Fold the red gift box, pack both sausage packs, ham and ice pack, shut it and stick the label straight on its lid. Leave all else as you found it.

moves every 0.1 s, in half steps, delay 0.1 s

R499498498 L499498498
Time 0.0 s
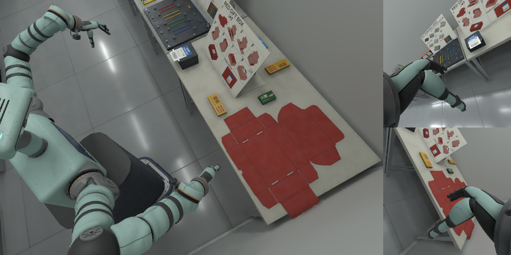C566 R494705285500600500566500575081t513490603i518589604m503590605e443606234 L372677447500600499434500425081t513510603i518411604m503411605e288659415

R500498500
R505500507503498497500
R513502519505496492500 L497496499
R523504534509496488500
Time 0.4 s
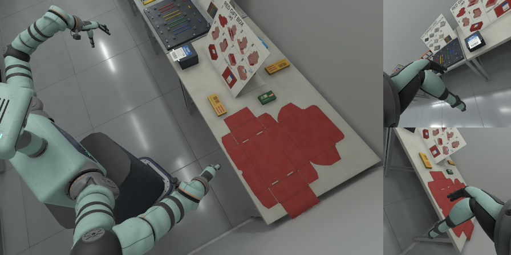C566 R495705286501600501565498576081t513490603i518589604m503590605e444607234 L372677447500600499434500425081t513510603i518411604m503411605e288659415

R532506548512494485500
R539508560514494480500e554570467
R543506572517498477500e562588465
R544504580518500479500e564604472
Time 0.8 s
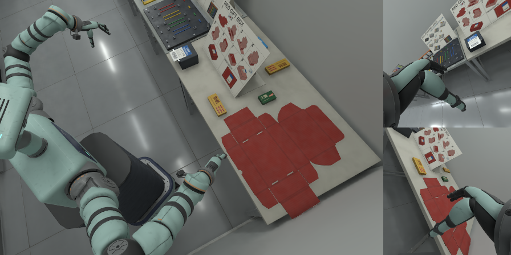C566 R504707301516598512561481577081t513490603i518589604m503590605e456622227 L372677447500600499434500425081t513510603i518411604m503411605e288659415

R542500587518502479500e566620482
R537498591518506480500
R532496593515510484500
R524498589511512490500e553644528
